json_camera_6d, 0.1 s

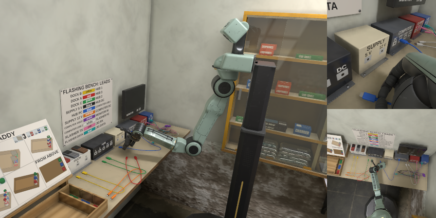R -270 267 1658, -51 81 28, 6 -29 95, 0, tips 23 45 129, 25 63 131, 8 53 78, -14 50 69. Base. Camera 817, 7 -95 -31
{"arm": {"position": [-0.270, 0.267, 1.658], "rotation": [-0.860, -0.500, -0.095, 0.064, -0.292, 0.954], "gripper": 0.000, "thumb": [0.023, 0.045, 0.129], "index": [0.025, 0.063, 0.131], "middle": [0.008, 0.053, 0.078], "ring": [-0.014, 0.050, 0.069]}, "base": [0.000, 0.000, 0.000]}

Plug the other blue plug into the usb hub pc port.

{"arm": {"position": [-0.274, 0.254, 1.641], "rotation": [-0.847, -0.531, 0.038, 0.160, -0.186, 0.969], "gripper": 0.000, "thumb": [0.023, 0.047, 0.128], "index": [0.026, 0.060, 0.130], "middle": [0.008, 0.053, 0.082], "ring": [-0.014, 0.050, 0.072]}, "base": [0.000, 0.000, 0.000]}
